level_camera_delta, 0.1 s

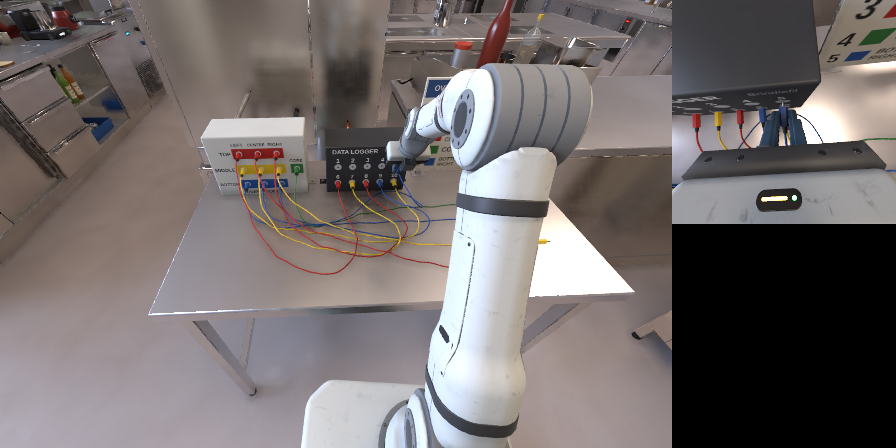R 191 481 709, -3 86 51, 100 1 5, 12. Base. Head 3 46. Camera 591, 0 72 70, 100 0 0

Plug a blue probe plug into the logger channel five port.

R500500512501500500488 B500500500
